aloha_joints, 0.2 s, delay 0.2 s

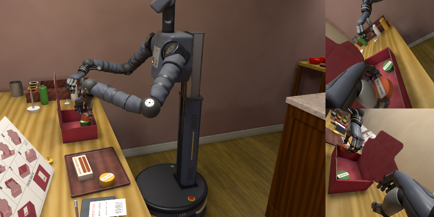R joints 29 40 -26 97 78 -54 -33, 583 -174 933, 23 30 -93, 56 74 38, 36, tips 15 21 124, 21 72 126, 4 73 126, -13 73 121, -27 75 109. L joints 42 37 -43 96 76 -71 -35, 531 126 899, 2 -5 -100, -31 95 -5, 54, tips 15 -11 124, 21 -80 125, 4 -80 125, -12 -73 122, -28 -75 109. Torso joints 715. Base. Camera 554 1522 1480, -28 -89 -37, -96 29 2
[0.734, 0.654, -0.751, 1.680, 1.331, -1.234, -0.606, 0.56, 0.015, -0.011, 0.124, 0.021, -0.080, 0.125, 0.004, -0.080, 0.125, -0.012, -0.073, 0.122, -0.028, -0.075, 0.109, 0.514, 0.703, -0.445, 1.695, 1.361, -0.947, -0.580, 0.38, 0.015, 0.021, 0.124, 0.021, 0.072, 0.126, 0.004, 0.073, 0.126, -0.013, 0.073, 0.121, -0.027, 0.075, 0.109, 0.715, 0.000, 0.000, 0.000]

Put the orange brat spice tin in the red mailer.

[0.785, 0.556, -0.793, 1.613, 1.317, -1.253, -0.632, 0.41, 0.015, -0.025, 0.123, 0.020, -0.072, 0.124, 0.004, -0.075, 0.124, -0.012, -0.073, 0.122, -0.028, -0.075, 0.109, 0.513, 0.703, -0.445, 1.696, 1.361, -0.947, -0.580, 0.38, 0.015, 0.021, 0.124, 0.021, 0.072, 0.126, 0.004, 0.073, 0.126, -0.013, 0.073, 0.121, -0.027, 0.075, 0.109, 0.715, 0.000, 0.000, 0.000]
